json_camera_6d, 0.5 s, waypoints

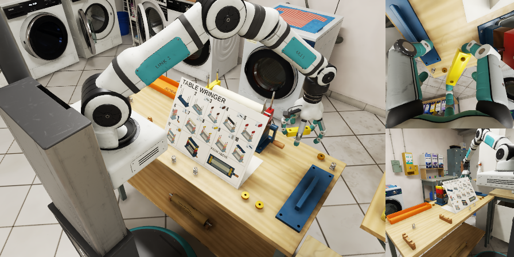R 398 12 1016, 1 75 66, 46 -59 66, 103, tips 0 -63 146, 50 -18 149, 37 51 147, -32 42 149, -59 -19 147. Base. Camera 879, -1 -75 -67
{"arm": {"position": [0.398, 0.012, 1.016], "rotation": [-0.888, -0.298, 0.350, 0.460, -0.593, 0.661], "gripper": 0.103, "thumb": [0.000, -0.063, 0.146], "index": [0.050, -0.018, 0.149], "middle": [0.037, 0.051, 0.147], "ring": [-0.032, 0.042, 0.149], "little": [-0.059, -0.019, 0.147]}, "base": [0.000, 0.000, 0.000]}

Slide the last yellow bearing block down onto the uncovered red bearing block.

{"arm": {"position": [0.377, -0.091, 1.002], "rotation": [-0.137, -0.657, 0.741, 0.991, -0.095, 0.099], "gripper": 0.088, "thumb": [0.000, -0.063, 0.146], "index": [0.040, -0.012, 0.148], "middle": [0.037, 0.050, 0.147], "ring": [-0.024, 0.035, 0.148], "little": [-0.059, -0.019, 0.147]}, "base": [0.000, 0.000, 0.000]}
